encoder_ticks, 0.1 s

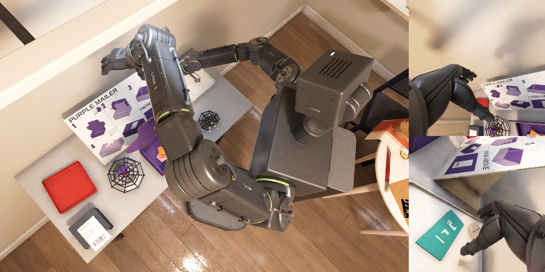R joints 29 54 -56 76 72 -25 -35, 529 -350 61, 17 -16 -97, 76 65 2, 76, tips 13 -5 104, 18 84 105, 3 84 105, -11 84 102, -24 83 88. L joints 135 7 -116 78 104 -68 66, 568 -31 567, 0 0 -100, -100 0 0, 81, tips 13 10 103, 18 -89 104, 3 -90 105, -11 -90 102, -24 -88 86. Torso joints 879. Base. Camera 326 328 1194, -4 -37 -93, -95 -28 15
2373,2667,1416,2915,2867,1766,1651,76,13,-5,104,18,84,105,3,84,105,-11,84,102,-24,83,88,3584,2125,727,2932,3231,1279,2803,81,13,10,103,18,-89,104,3,-90,105,-11,-90,102,-24,-88,86,879,0,0,2048

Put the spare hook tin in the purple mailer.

2445,2588,1414,2763,2958,1734,1500,76,13,-5,104,18,84,105,3,84,105,-11,84,102,-24,83,88,3585,2126,727,2933,3231,1279,2803,81,13,10,103,18,-89,104,3,-90,105,-11,-90,102,-24,-88,86,879,0,0,2048
